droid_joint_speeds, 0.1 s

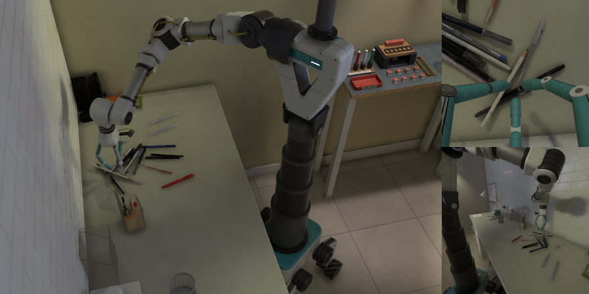R joints 15 71 -39 94 68 -69 -1, 425 -557 69, 0 0 -100, 95 32 0, 22, tips 0 -17 199, 15 9 200, -15 9 200. Torso joints 499. Base. Camera 1171 600 1554, -53 -44 -72, -64 76 0

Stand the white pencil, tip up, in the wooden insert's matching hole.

[0.12, -0.12, -0.09, -0.05, -0.10, -0.22, -0.07, 0.88, 0.000, 0.000, 0.000, 0.000, 0.000, 0.000, 0.000, 0.000, 0.000, 0.000, 0.000, 0.000, 0.00]
